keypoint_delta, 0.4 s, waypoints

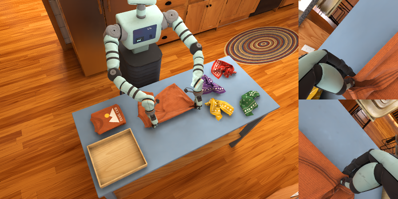R 64 1217 632, -6 99 13, 43 14 -89, 0, tips 12 37 103, 18 46 105, 3 44 104. L 372 1217 778, -6 99 12, -43 -14 89, 0, tips 10 -38 102, 18 -46 105, 2 -47 105. Base. Camera 2098, 2 82 57, 100 -3 0

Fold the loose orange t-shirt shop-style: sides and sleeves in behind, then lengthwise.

R509519483496497507496499507t504521489i498485492m501492496 L508518482497499507497500508t506481490i499515493m501507497 B500500500
